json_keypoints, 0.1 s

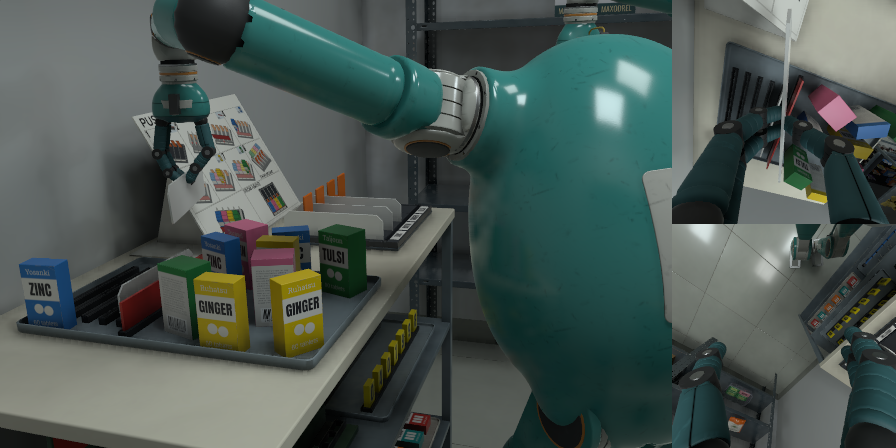R 310 -206 247, 0 -1 -100, 0 100 -1, 126, tips 0 -75 146, 12 74 147, -12 74 147. L 326 541 184, 0 2 -100, -40 -92 -2, 0, tips 0 6 144, 12 -7 146, -12 -8 146. Base. Camera -805 693 400, 91 -32 -27, -35 -94 -4
{"right": {"points": [309.8, -205.7, 366.6, 310.4, -279.5, 247.1, 310.2, -133.4, 246.2], "thumb": [0.0, -74.9, 145.6], "index": [11.5, 73.6, 146.7], "middle": [-11.5, 73.6, 146.7]}, "left": {"points": [325.6, 538.9, 303.6, 321.8, 532.2, 183.4, 329.8, 550.5, 183.8], "thumb": [0.0, 6.0, 144.5], "index": [11.5, -7.5, 146.1], "middle": [-11.5, -7.5, 146.1]}, "base": [0.0, 0.0, 0.000]}

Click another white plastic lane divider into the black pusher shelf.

{"right": {"points": [309.9, -205.5, 366.6, 310.6, -279.2, 247.0, 310.3, -133.1, 246.2]}, "left": {"points": [358.8, 480.5, 305.0, 357.0, 473.5, 184.8, 361.4, 493.0, 185.2], "thumb": [0.0, -21.4, 126.2], "index": [11.5, 14.6, 133.9], "middle": [-11.5, 14.5, 134.0]}}
